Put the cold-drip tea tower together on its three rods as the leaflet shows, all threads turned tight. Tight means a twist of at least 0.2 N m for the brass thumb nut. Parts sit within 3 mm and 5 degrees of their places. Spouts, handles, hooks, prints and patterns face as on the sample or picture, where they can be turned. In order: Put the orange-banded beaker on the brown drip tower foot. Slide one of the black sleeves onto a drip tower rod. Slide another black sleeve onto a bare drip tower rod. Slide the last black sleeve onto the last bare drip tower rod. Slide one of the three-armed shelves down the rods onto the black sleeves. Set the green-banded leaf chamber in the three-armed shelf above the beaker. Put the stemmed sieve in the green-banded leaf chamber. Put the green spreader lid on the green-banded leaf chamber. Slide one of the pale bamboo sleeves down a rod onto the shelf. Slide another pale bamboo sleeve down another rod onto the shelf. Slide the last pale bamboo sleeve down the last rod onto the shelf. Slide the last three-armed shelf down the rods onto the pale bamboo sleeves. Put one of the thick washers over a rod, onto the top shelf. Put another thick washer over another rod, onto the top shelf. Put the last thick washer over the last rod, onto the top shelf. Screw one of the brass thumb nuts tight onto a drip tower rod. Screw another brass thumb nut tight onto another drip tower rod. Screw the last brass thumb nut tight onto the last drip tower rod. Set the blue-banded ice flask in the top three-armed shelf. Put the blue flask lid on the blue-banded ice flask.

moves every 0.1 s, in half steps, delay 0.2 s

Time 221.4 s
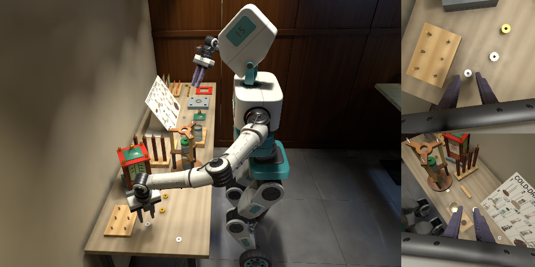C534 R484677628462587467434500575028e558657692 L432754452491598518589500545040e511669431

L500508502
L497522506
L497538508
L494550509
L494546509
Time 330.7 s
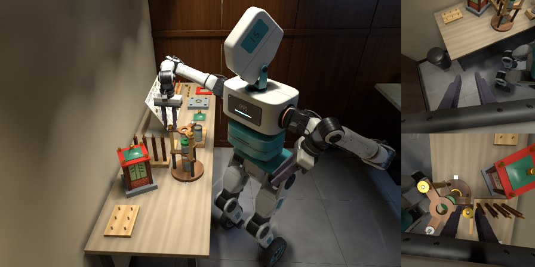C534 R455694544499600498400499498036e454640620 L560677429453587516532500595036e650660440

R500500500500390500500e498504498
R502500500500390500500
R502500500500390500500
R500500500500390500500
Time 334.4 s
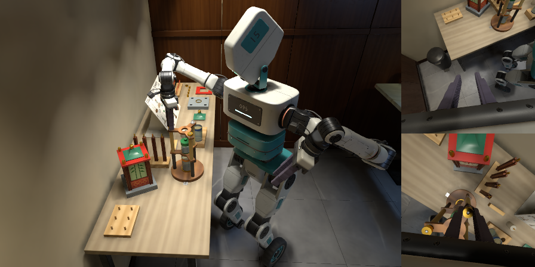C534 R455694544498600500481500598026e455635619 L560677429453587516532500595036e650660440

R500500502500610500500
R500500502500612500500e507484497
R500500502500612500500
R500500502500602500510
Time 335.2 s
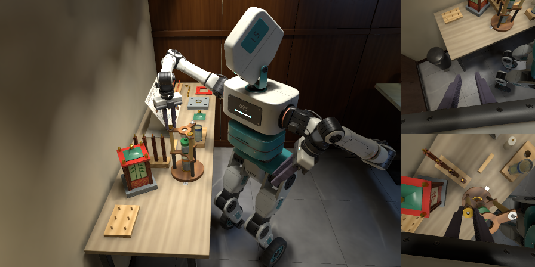C534 R455694544500600502591499542027e457631618 L560677429453587516532500595036e650660440

hold
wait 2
R500500500500452500500e500500498
R500500500500406500500
R500500500500392500500
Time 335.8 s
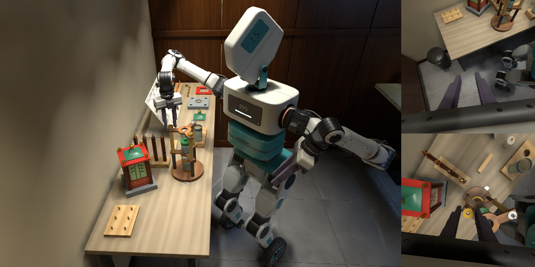C534 R455694544500600502589499545035e457631618 L560677429453587516532500595036e650660440

R498500500500390500500
R498500500500390500500e497508504
R500500500500390500500
R500500498500390500500
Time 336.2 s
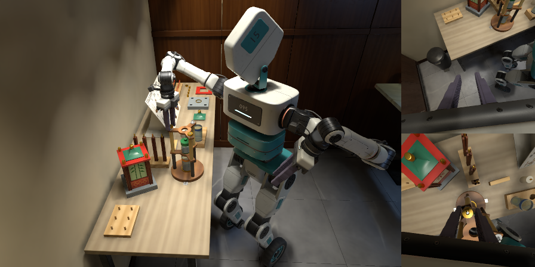C534 R455694544498600501528499596035e455634619 L560677429453587516532500595036e650660440

R500502498500390500500
R500500500500390500500e497510504
R500500500500388500500
R500500498500388500500
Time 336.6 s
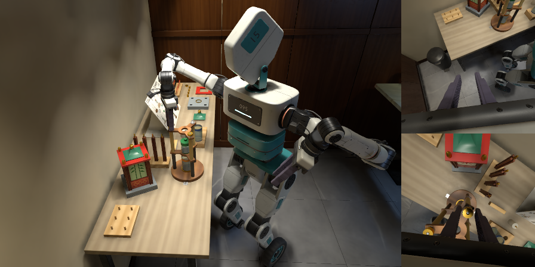C534 R455694544498600500448499585035e454637619 L560677429453587516532500595036e650660440

R500500498500390500500
R500500500500390500500e499508504
R500500500500390500500
R500498500500390500500
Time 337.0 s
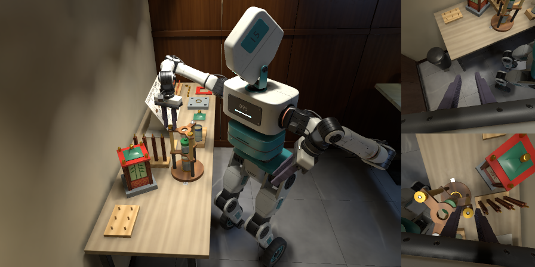C534 R455694544499600498402499518035e454640619 L560677429453587516532500595036e650661440

R500500500500390500500e496508499
R500502500500390500500
R502500500500390500500
R502500500500390500500e497506495
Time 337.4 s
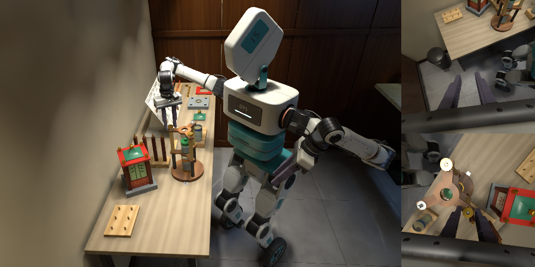C534 R455694544500600498420499440035e453642619 L560677429453587516532500595036e650660440

R500500500500390500500
R500500500500390500500
R500500500502396500500e495506493
R500500502502434500500
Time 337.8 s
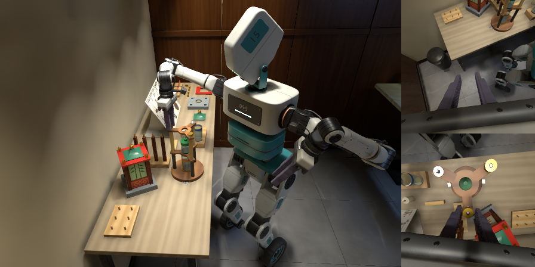C534 R455694544502600499491499400035e452644618 L560677429453587516532500595036e650660440

hold
hold
R500500500500500500483
hold
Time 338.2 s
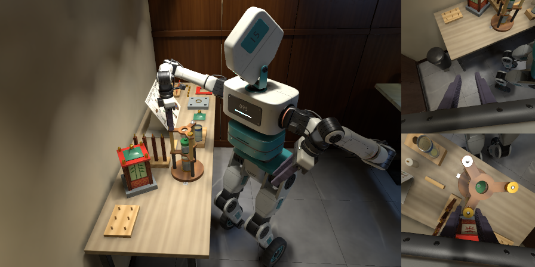C534 R455694544502600500530500405035e452644617 L560677429453587516532500595036e650660440

hold
hold
hold
hold
R500500500500500500493
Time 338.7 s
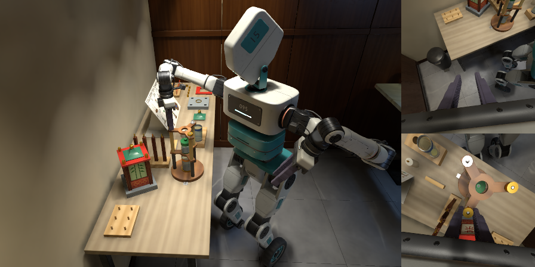C534 R455694544502600500530500405025e452644617 L560677429453587516532500595036e650660440

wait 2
R500502500500548500500
R500502500500594500500e505492507
R500500500500608500500
R500500500500610500500
R500500500498610500500e505494507
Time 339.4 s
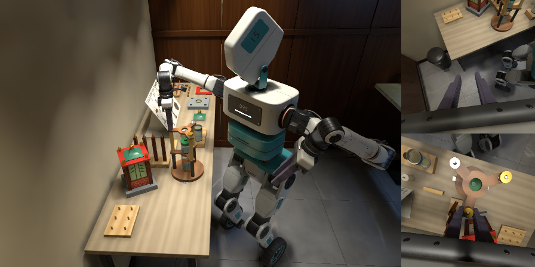C534 R455694544502600499486500401024e452643618 L560677429453587516532500595036e650661440

R500500500500610500500
R500500500500610500500
R500500500500612500500e505488505
R498500500500612500500
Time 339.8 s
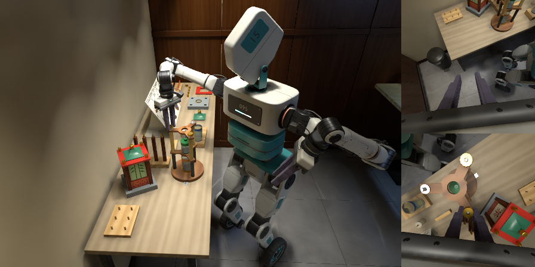C534 R455694544501600498418500443024e453642619 L560677429453587516532500595036e650660440

R498500500500610502500
R498500500500610500500e504490501
R498500500500610500500
R498500500500610502500
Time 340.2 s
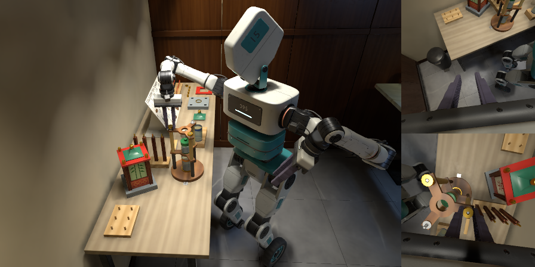C534 R455694544499600498403500523024e454639619 L560677429453587516532500595036e650660440

R498500502500612500500e504488499
R498500502500612500500
R498500502502610502500e507480497
R500500502502610500500
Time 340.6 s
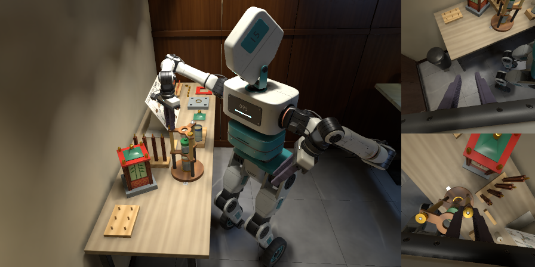C534 R455694544498600499452500588024e455637619 L560677429453587516532500595036e650660440

R500500502502610500500
R500500502502610500500
R500500502502612500500e505484495
R500500502502612500500
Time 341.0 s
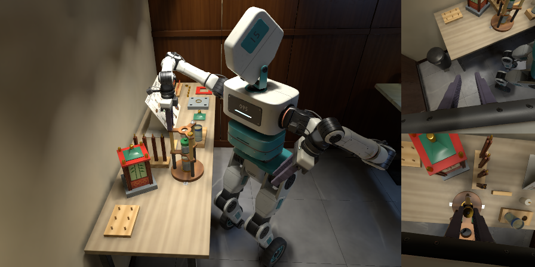C534 R455694544499600501532500595024e456634618 L560677429453587516532500595036e650661440

R500500502502602500512
R500500502502564500500
hold
hold
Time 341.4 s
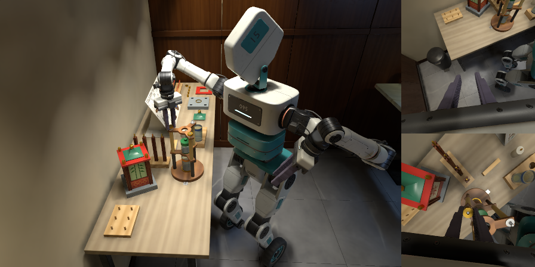C534 R455694544499600502589500545024e456632618 L560677429453587516532500595036e650660440

R500500500500500500500
hold
hold
R500500500500454500500e500500500
R500500500500406500500
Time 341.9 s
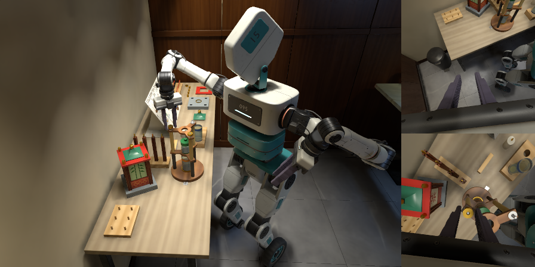C534 R455694544499600502591500541036e456632618 L560677429453587516532500595036e650661440

R500500500500390500500
R500502500500390500500e496510501
R500502498500390500500
R500500498500390500500
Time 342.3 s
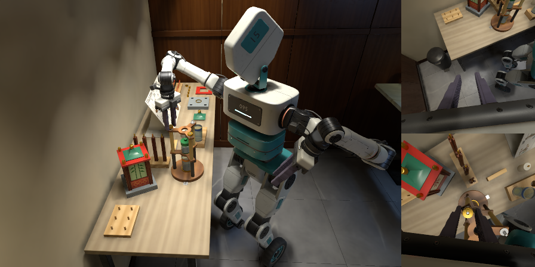C534 R455694545498600501547499588036e456634618 L560677429453587516532500595036e650660440

R498500500500390500500
R498500500500390500500e497512504
R500500500500390500500
R502500498500388500500
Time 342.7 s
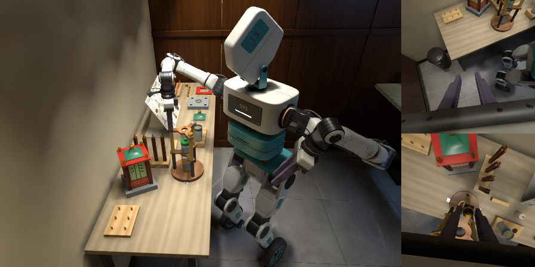C534 R455695544498600500467499594036e455637619 L560677429453587516532500595036e650660440

R500500500500388500500e498508502
R500500500500390500500
R500500500500390500500
R500500500500390500500
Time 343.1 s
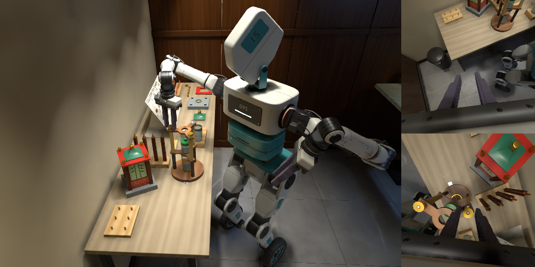C534 R455694544499600498408499538036e454639619 L560677429453587516532500595036e650660440

R500500500500390500500e498506500
R502500500500390500500
R502500500500390500500
R500500500500390500500
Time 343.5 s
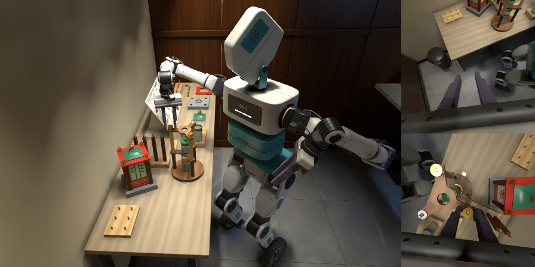C534 R455695544500600498410499457036e453641619 L560677429453587516532500595036e650660440

R500500500500390500500e497504493
R500500500500390500500
R500500500500390500500
R500500500500390500500e497504493
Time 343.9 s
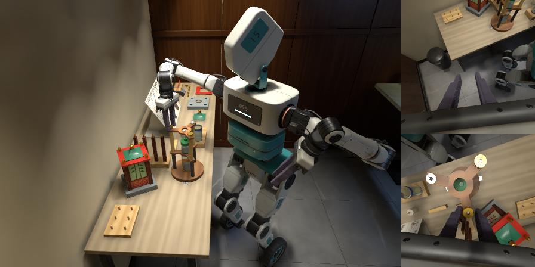C534 R455695544502600499471499404036e452643618 L560677429453587516532500595036e650660440

R500500500500388500500
R500500500500396500500
R500500500500436500500
hold
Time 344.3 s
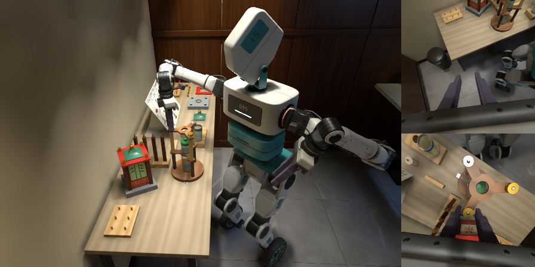C534 R455694544502600500551499414036e451645617 L560677429453587516532500595036e650661440

hold
R500500502500500500483
hold
R500500500
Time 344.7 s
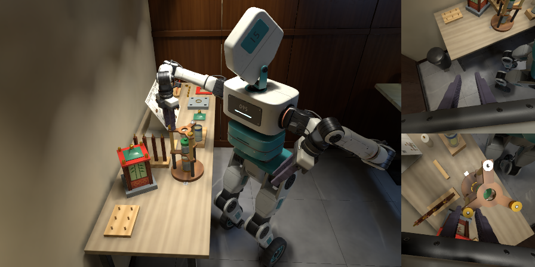C534 R455694544502600500566499425036e451645617 L560677429453587516532500595036e650661440

hold
hold
hold
hold
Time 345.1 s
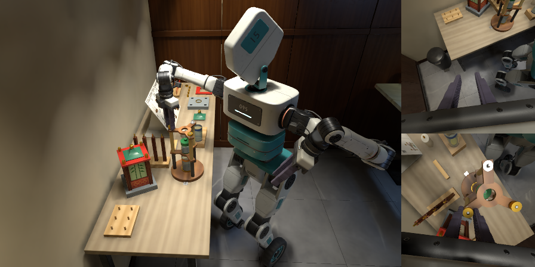C534 R455694544502600500566499425026e451645617 L560677429453587516532500595036e650661440

R500500500502500500492
hold
hold
R500500500500546502500e503492505
R500502500500592502500
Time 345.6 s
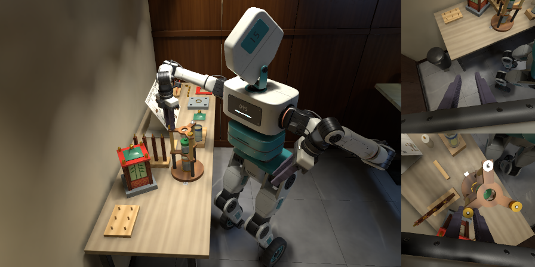C534 R455694544502600501566499425025e451645617 L560677429453587516532500595036e650661440

R500502500500610500500
R500502500500610500500e505492507
R500502500500610500500
R500500500500610500500
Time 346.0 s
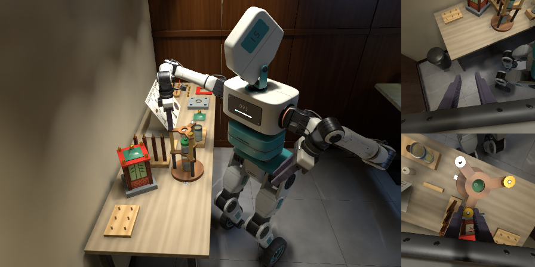C534 R455694544502600499497499400025e452643618 L560677429453587516532500595036e650660440

R500500500500610500500e505492505
R498500500500610500500
R498502500500610500500
R498502500500612500500e503490505
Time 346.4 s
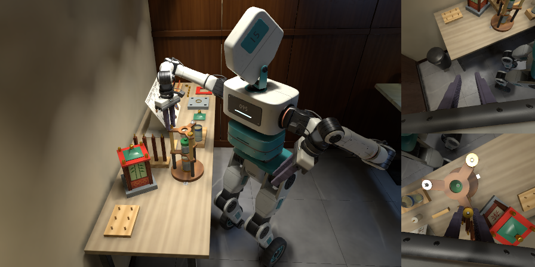C534 R455694544501600498424499435025e453642619 L560677429453587516532500595036e650661440

R498502500500612500500
R498502500500610500500
R498502502500610500500e506488501
R498502502500610500500
